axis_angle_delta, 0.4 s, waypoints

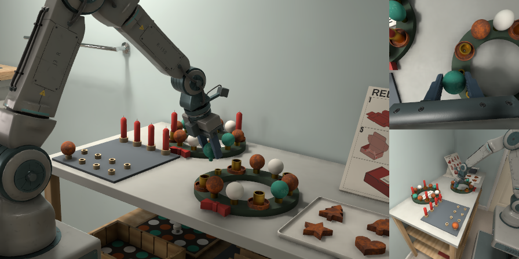R 569 -144 81, 38 -12 -92, -31 -95 0, 42. Base. Camera -449 -787 491, 79 55 -28, 58 -82 3

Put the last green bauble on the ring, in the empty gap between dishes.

position: 0.6 -2.2 -1.2; rotation: -0.84 -0.54 0.00 0.2; gripper: 3.8
